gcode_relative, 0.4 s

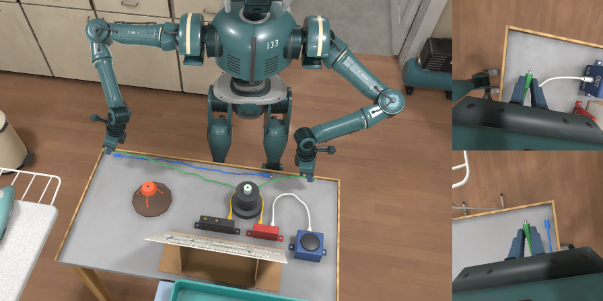R 280 -538 114, 4 -38 -92, -100 5 -6, 14. L 364 231 100, 10 23 -97, 98 -19 5, 14. Base. Camera 1208 -28 1393, -59 -4 -80, -5 100 -1

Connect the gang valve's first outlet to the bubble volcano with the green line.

T1 G91 G1 X5.5 Y23.4 Z51.7 A12.6 B-2.8 C7.2 S0.0
T2 G91 G1 X-25.7 Y-65.3 Z40.1 A2.0 B1.2 C-13.7 S0.0
